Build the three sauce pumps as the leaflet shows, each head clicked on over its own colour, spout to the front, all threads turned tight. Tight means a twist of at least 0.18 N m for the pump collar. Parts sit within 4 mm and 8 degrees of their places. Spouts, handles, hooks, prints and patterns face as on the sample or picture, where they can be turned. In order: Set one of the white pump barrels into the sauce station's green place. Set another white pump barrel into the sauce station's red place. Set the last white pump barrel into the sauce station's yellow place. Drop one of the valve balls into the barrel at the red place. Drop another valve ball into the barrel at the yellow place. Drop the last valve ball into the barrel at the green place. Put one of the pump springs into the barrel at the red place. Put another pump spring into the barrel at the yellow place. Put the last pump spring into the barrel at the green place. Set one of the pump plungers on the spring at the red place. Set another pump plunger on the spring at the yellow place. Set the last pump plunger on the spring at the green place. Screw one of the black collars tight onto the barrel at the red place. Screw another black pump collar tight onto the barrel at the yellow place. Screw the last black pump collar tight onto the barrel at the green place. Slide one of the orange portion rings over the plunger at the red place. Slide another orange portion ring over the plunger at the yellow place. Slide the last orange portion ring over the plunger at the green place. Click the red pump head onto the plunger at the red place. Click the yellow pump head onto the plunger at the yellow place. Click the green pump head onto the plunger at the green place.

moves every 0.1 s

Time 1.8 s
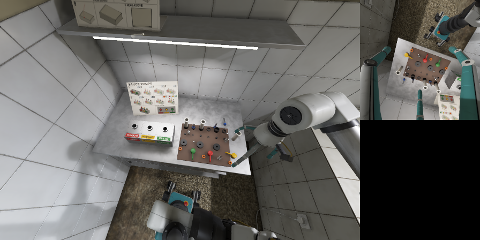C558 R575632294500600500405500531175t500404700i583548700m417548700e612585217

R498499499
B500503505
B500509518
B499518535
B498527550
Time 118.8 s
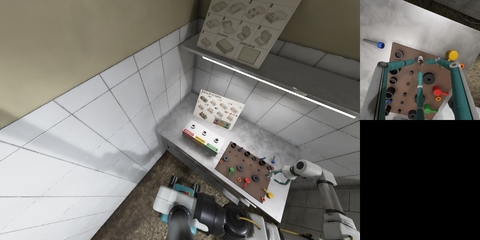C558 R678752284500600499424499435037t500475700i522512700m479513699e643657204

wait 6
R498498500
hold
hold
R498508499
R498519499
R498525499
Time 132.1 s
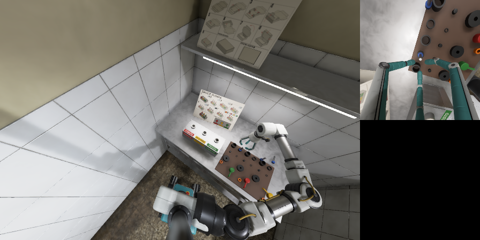C558 R637743341500600500424500435032t500478700i519511700m480511700e643668252

R503504499
hold
hold
R498498499
hold
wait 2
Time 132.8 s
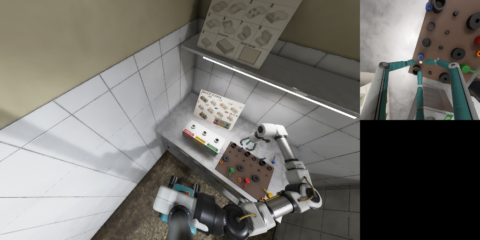C558 R638744341500600500424500435032t500478700i519511700m480511700e643668252

R499507499
R498516499
R498528498499500500500
R498533498
R499530499
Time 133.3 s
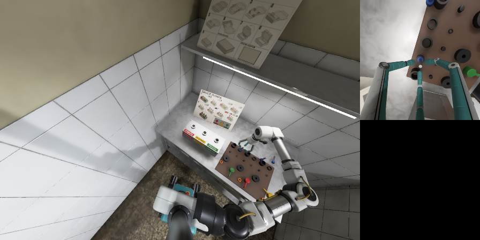C558 R638754340500600499424500435032t500478700i519511700m480511700e643671252

R499523499
R498512500
hold
hold
hold
Rt500504500i497499500m503499500
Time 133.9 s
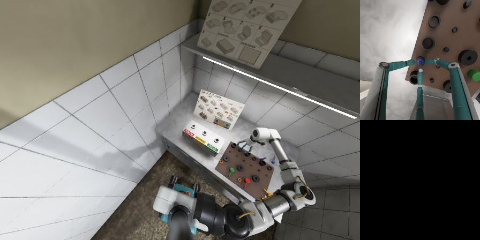C558 R638759341500600499424500435032t500478700i519511700m480511700e642673253

Rt500506500i495498500m505498500
R499499499t500506500
Rt500506500i496497500m504497500
Rt500506500i496497500m504497500
Rt500506500i496497500m504497500
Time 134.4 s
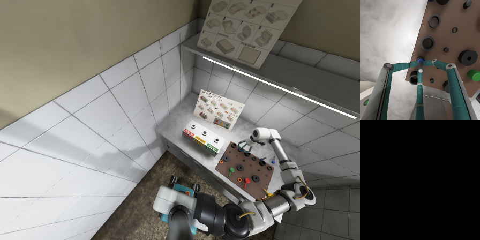C558 R638759340500600499424500435014t500488700i513507700m487507700e642673253

Rt500506500i495497500m504498500
Rt500506500i495498500m504498500
Rt500502500i495497500m505498500
Rt500504498i495497498m505497498
Rt500509496i489493495m512493495
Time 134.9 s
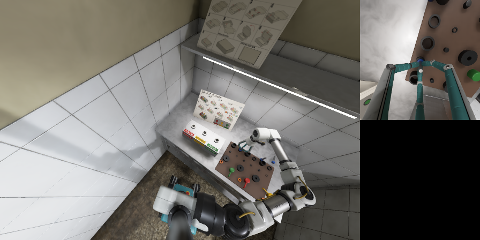C558 R638759340500600499424500435008t500492700i510506700m490506700e642673253

Rt500515493i482490491m518490491
R499497500t500514494
R498491499
R498483500
R495469501t500512496
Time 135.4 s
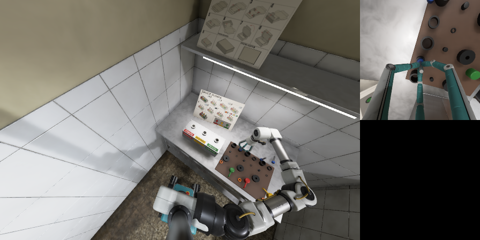C558 R638756341500600500424500435006t500494699i509506699m490506699e642672252

R489458503
R477451509
R464451514500500500500
R454455519e494488525
R448461521e492489528
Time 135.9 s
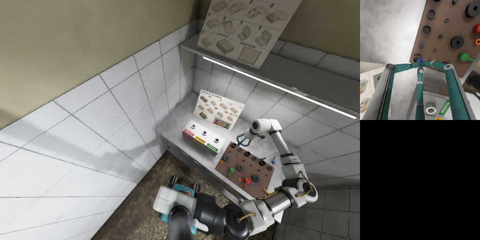C558 R625736346500600500424500435006t500493699i509505699m490505699e642667257

R445467522e489491533
R442470523
R441474524
R440476524
R439479524
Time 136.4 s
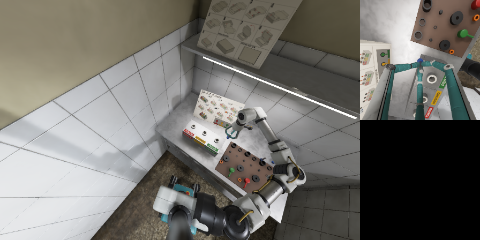C558 R599724357500600500424500435006t500493699i509505699m490505699e635664274

R439480525
R438483525
R438485525
R437487525
R437488525
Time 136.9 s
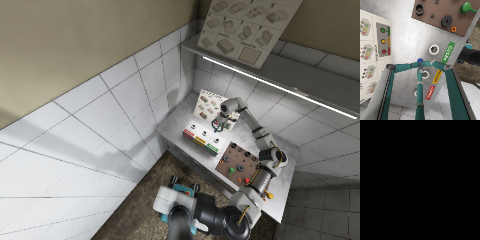C558 R572718368500600499424500435006t500493699i509505699m490505699e621661293

R437490525
R437492525
R437496525
R438500525
R440505524
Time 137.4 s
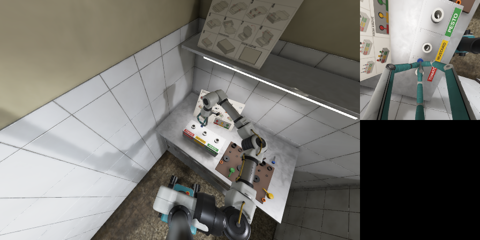C558 R545716379500600499424500435006t500493699i509505699m490505699e602659310

R446510522
R460515516t500512496i482490492m518491493
R475517509
R488512503
R496506500
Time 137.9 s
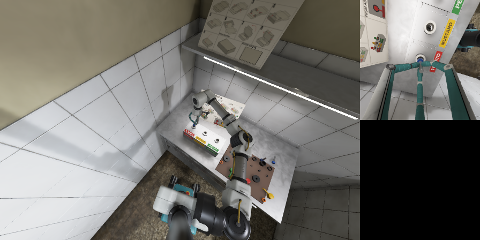C558 R532722384500600499424500435006t500493699i509505699m490506699e588661316

hold
R499499499501500500500
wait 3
R499499499
hold
hold
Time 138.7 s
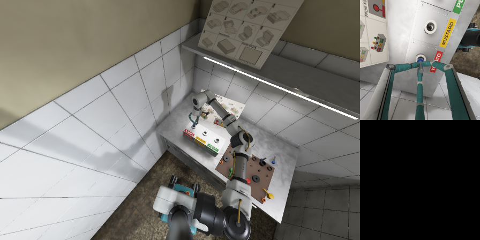C558 R532722385500600500424500435006t500493699i509505699m490506699e589661316

R500500499498500501500
R501502499497500503500t500511496i481491492m519491492
R500505500
R500507500
R498509499
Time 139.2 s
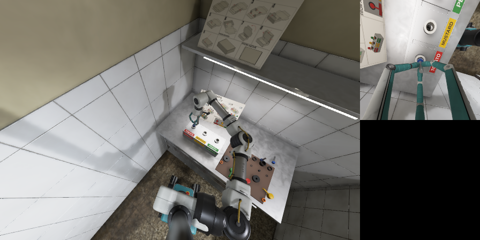C558 R533724384497600498424496435006t500493699i509506699m490506699e588663316

R498510499
R498512499
R499513499
R499515499
R499515499
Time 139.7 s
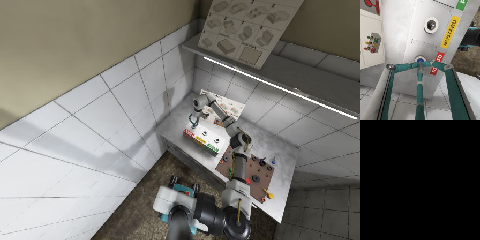C558 R533729385497600498424496435006t500493699i509506699m490506699e589665316

hold
hold
R499501499
R499499499
hold
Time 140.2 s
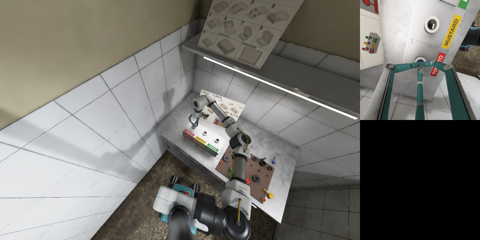C558 R533731385497600498424496435006t500493699i509506699m490506699e589666316

R499498499
hold
hold
hold
hold
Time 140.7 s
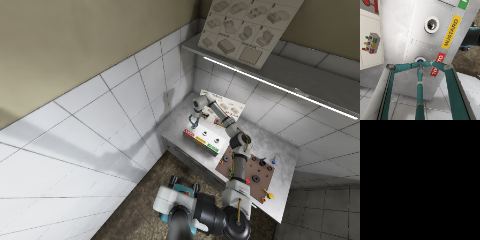C558 R533731384497600498424496435006t500493699i509506699m490506699e589666316

hold
Rt500505498i490495496m510496496
R499498500t500499500i499500500m500500501
Ri501500500m499500500
R499496499t500499500i501501500m499501500
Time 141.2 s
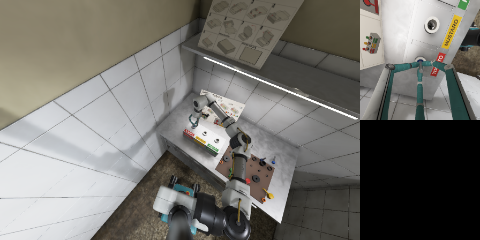C558 R533731385497600498424496435010t500492699i510506700m488506700e589666316

R498492499t500498500i502501500m499501499
R498485499t500497500m498501500
R499474499t500490500i507504500m493504500
R501465498i505503500m495503500
R510463493m497502500
